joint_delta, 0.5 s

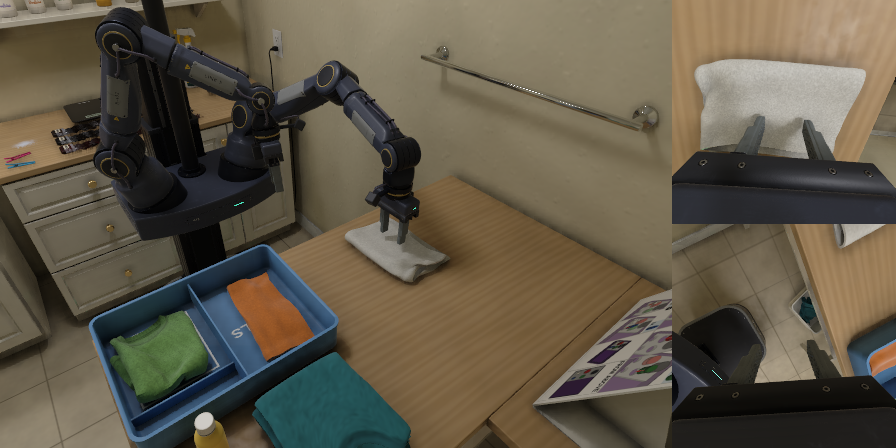R joints -57 37 -3 98 -24 56 -3, 357 105 122, 21 0 -98, 92 -34 19, 60. L joints 12 56 21 50 -38 78 -79, 638 270 51, 0 0 -100, -100 -3 0, 50. Torso joints 450. Base. Camera 1236 -355 733, -64 47 -61, 60 80 0

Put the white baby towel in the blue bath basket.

L506519496507494475487500 B500500500
